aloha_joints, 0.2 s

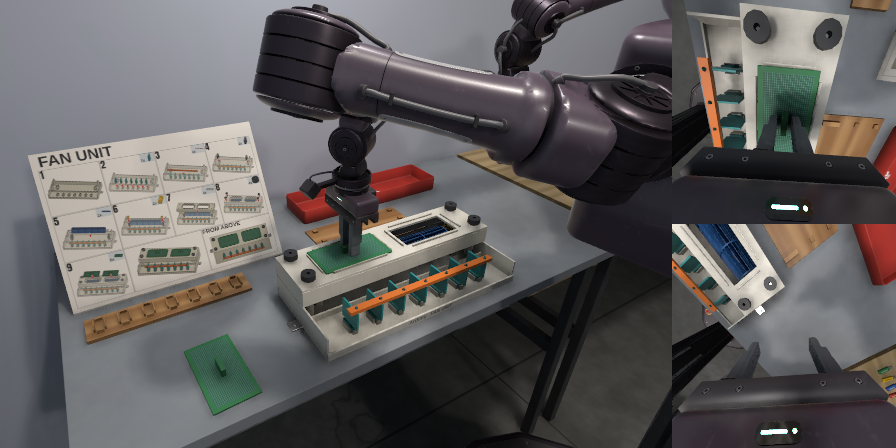R joints 130 41 -119 124 -73 23 118, 399 -157 215, 0 0 -100, 77 -64 0, 70. L joints 109 45 -121 109 -69 7 51, 454 213 97, 0 0 -100, 98 -17 0, 20. Torso joints 704. Base. Camera -76 700 569, 66 -56 -51, -65 -76 1
[1.901, 0.792, -2.113, 1.896, -1.210, 0.122, 0.889, 0.18, 2.270, 0.713, -2.075, 2.157, -1.271, 0.408, 2.068, 0.64, 0.704, 0.000, 0.000, 0.000]

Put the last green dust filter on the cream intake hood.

[1.924, 0.797, -2.098, 1.906, -1.235, 0.142, 0.893, 0.18, 2.270, 0.714, -2.075, 2.158, -1.271, 0.408, 2.068, 0.64, 0.704, 0.000, 0.000, 0.000]
